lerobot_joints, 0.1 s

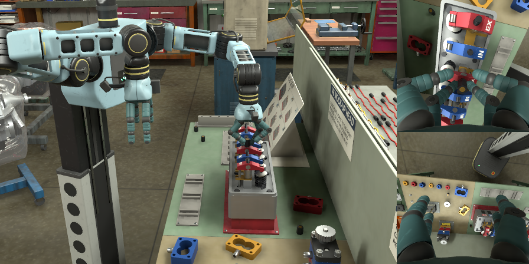R joints 1 111 16 133 -63 88 109, 330 -291 399, 0 0 -100, -44 90 0, 112, tips 19 -66 131, 19 66 131, -19 66 131, -19 -66 131. L joints 82 26 -90 89 -98 82 -85, 500 56 234, 4 -7 -100, -85 -52 0, 26, tips 19 21 109, 19 -21 109, -19 -15 131, -19 13 131. Torso joints 846. Base. Camera 897 -1171 831, -39 83 -40, 91 41 -2
{"right_j1.pos": 0.8, "right_j2.pos": 110.8, "right_j3.pos": 16.4, "right_j4.pos": 133.2, "right_j5.pos": -63.3, "right_j6.pos": 87.6, "right_j7.pos": 109.3, "right_grip.pos": 100, "right_thumb_x.pos": 18.6, "right_thumb_y.pos": -65.9, "right_thumb_z.pos": 131.1, "right_index_x.pos": 18.6, "right_index_y.pos": 65.7, "right_index_z.pos": 131.2, "right_middle_x.pos": -18.6, "right_middle_y.pos": 65.7, "right_middle_z.pos": 131.2, "right_ring_x.pos": -18.6, "right_ring_y.pos": -65.7, "right_ring_z.pos": 131.2, "left_j1.pos": 81.9, "left_j2.pos": 26.0, "left_j3.pos": -90.1, "left_j4.pos": 89.0, "left_j5.pos": -97.7, "left_j6.pos": 81.6, "left_j7.pos": -85.3, "left_grip.pos": 23, "left_thumb_x.pos": 18.6, "left_thumb_y.pos": 21.2, "left_thumb_z.pos": 109.4, "left_index_x.pos": 18.6, "left_index_y.pos": -21.0, "left_index_z.pos": 109.2, "left_middle_x.pos": -18.6, "left_middle_y.pos": -14.6, "left_middle_z.pos": 131.4, "left_ring_x.pos": -18.6, "left_ring_y.pos": 13.4, "left_ring_z.pos": 131.4, "t1.pos": 846.3, "forward.pos": 0.0, "left.pos": 0.0, "turn_left.pos": 0.0}

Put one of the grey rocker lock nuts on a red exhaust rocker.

{"right_j1.pos": 0.7, "right_j2.pos": 111.0, "right_j3.pos": 16.5, "right_j4.pos": 133.1, "right_j5.pos": -63.2, "right_j6.pos": 87.5, "right_j7.pos": 109.3, "right_grip.pos": 100, "right_thumb_x.pos": 18.6, "right_thumb_y.pos": -65.8, "right_thumb_z.pos": 131.2, "right_index_x.pos": 18.6, "right_index_y.pos": 65.7, "right_index_z.pos": 131.2, "right_middle_x.pos": -18.6, "right_middle_y.pos": 65.7, "right_middle_z.pos": 131.2, "right_ring_x.pos": -18.6, "right_ring_y.pos": -65.7, "right_ring_z.pos": 131.2, "left_j1.pos": 82.0, "left_j2.pos": 26.0, "left_j3.pos": -90.5, "left_j4.pos": 88.8, "left_j5.pos": -94.2, "left_j6.pos": 82.1, "left_j7.pos": -126.4, "left_grip.pos": 24, "left_thumb_x.pos": 18.6, "left_thumb_y.pos": 21.4, "left_thumb_z.pos": 109.5, "left_index_x.pos": 18.6, "left_index_y.pos": -20.4, "left_index_z.pos": 109.1, "left_middle_x.pos": -18.6, "left_middle_y.pos": -1.9, "left_middle_z.pos": 126.8, "left_ring_x.pos": -18.6, "left_ring_y.pos": 1.1, "left_ring_z.pos": 126.8, "t1.pos": 846.2, "forward.pos": 0.0, "left.pos": -0.1, "turn_left.pos": 0.0}
